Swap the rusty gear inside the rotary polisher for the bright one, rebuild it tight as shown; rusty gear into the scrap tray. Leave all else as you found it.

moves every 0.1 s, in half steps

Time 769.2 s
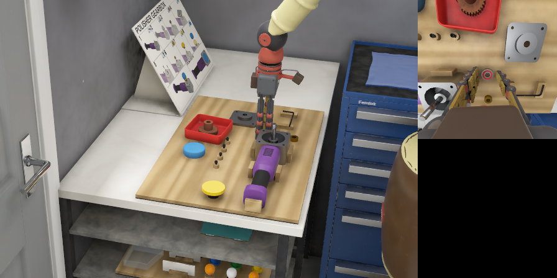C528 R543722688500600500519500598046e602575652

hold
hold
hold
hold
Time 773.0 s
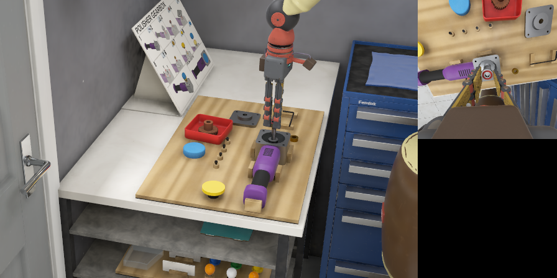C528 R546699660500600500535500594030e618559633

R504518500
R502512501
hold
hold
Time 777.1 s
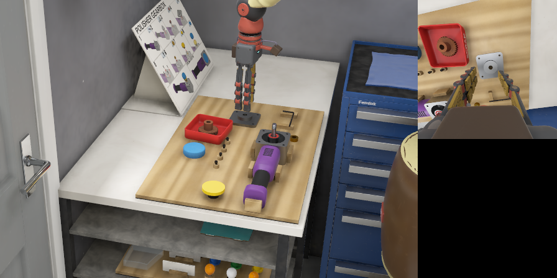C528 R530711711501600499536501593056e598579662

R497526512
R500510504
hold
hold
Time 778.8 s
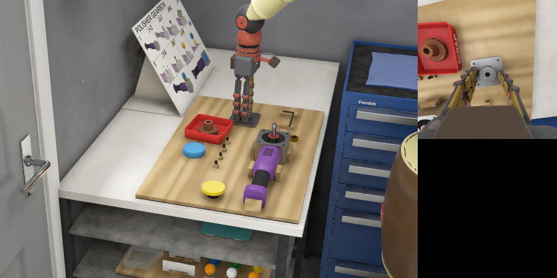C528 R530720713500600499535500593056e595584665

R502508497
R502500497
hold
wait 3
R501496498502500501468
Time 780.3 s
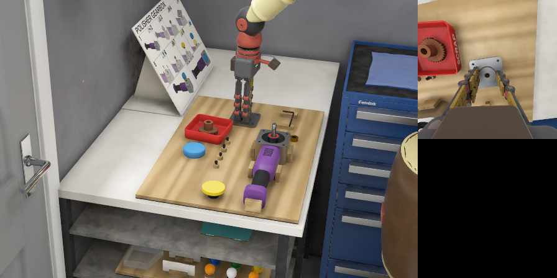C528 R530721713500600500536500593042e595585665

hold
R502492497
R503486495
R505468489
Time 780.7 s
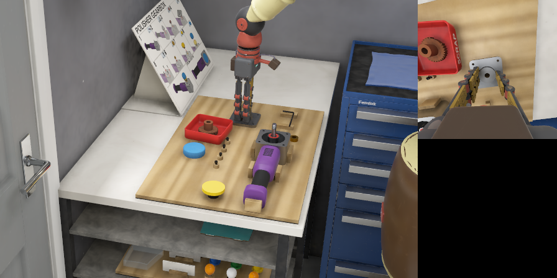C528 R530720712500600500535500593042e595584665

R508448477
R511428460
R518418442
R522418424
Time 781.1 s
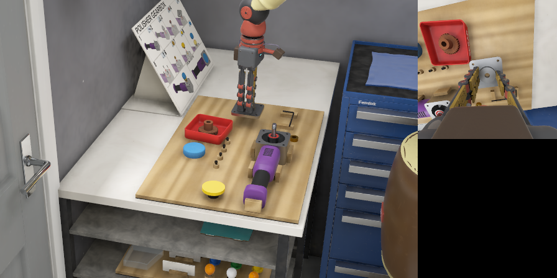C528 R532708705499600500536500593042e601575658

R526422410498498499500
R528432400
R530442393498498499500
R532454390499498497500
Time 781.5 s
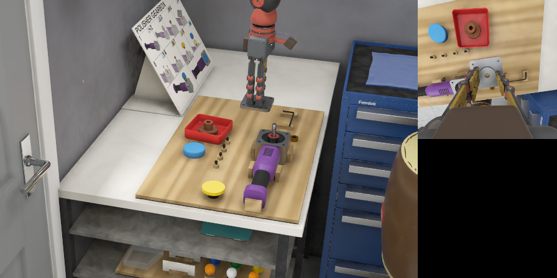C528 R537695686499600501534500594042e611564645

R532466390
R531480399498498499500
R526496415
R521508437
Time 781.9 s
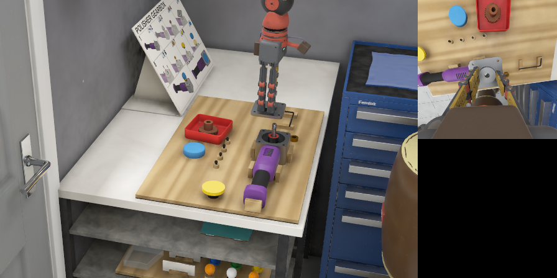C528 R543691666500600501533499594042e620558634

R513518461
R508516479
R504510490
R504504498
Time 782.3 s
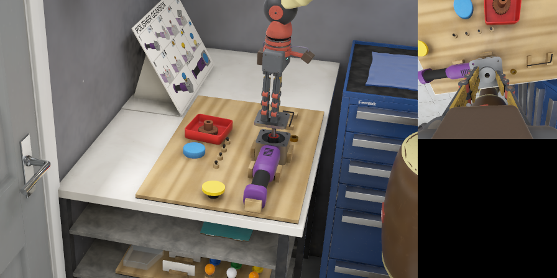C528 R544695660500600500533500594042e620558632

hold
hold
hold
hold
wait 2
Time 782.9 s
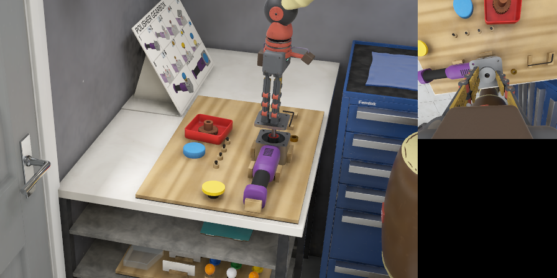C528 R545695661500600500533500594042e619558632

R502496501
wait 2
R509506501
R514516500
R513520499
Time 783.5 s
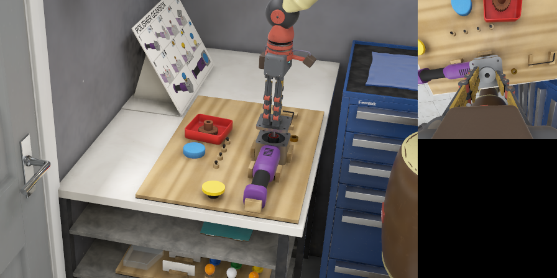C528 R546698660500600500533500594042e619559633

R504516500
hold
hold
hold
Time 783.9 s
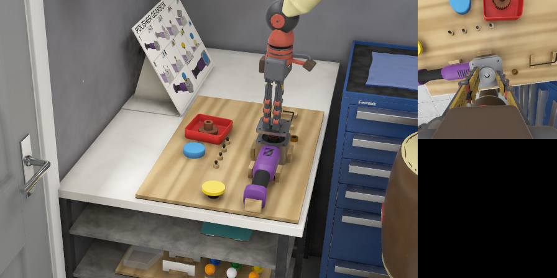C528 R546700661500600500533500594042e618560633

R503496499
hold
R503502499
R502510501
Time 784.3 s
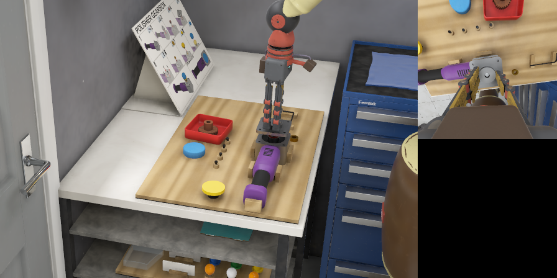C528 R546700661500600500533500594042e618560633

R503514499
R502512501
R503506499
hold
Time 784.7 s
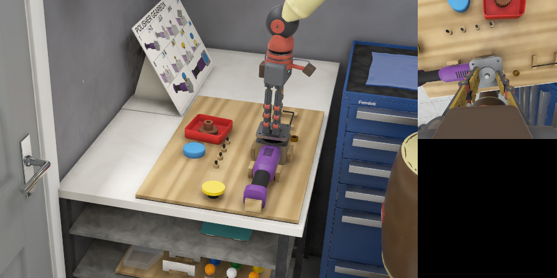C528 R546703661500600500533500594042e616561634

hold
hold
R502508501
R502518501
R503520499
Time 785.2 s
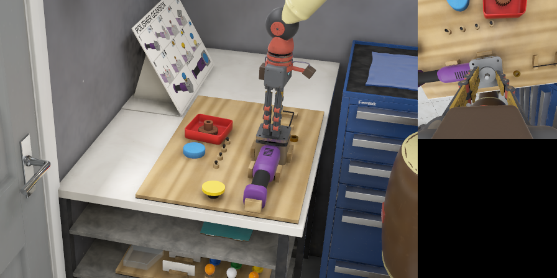C528 R546705661500600500533500594042e615562635

R501512498
R503502499
hold
hold
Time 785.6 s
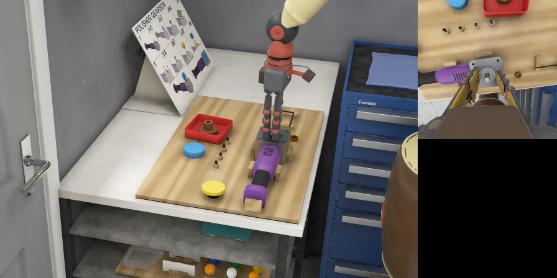C528 R546707661500600500533500594042e614563635

R503500499500500500510
hold
hold
hold
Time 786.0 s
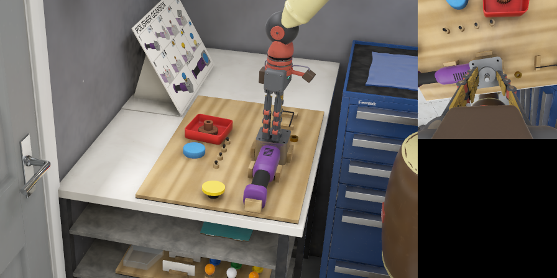C528 R546707661500600500533500594051e614563635

hold
hold
R502494501
R500488500
R498472499500498500500
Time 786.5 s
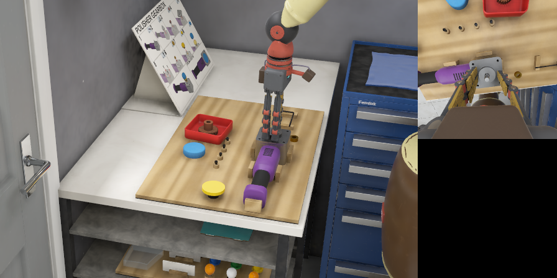C528 R546707661500600500533500594052e614562635

R493454496500496500500
R479444489500492500500
R462444481500486500500
R440460471500478500500
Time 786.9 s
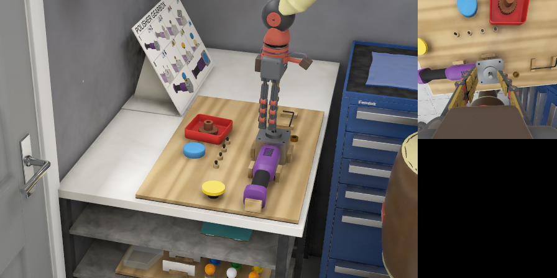C528 R542697658500600500528500596052e617560632

R421486464500470500500
R411518458500466500500
R406542457500466500500
R414562460499468502500
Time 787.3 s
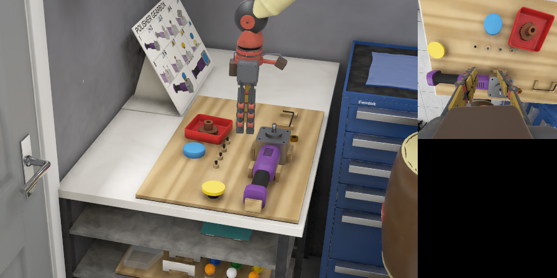C528 R524699650501600501506499600052e604565631

R425572464499470502500
R446570473499476502500
R464562482498484503500
R480546490500492504500
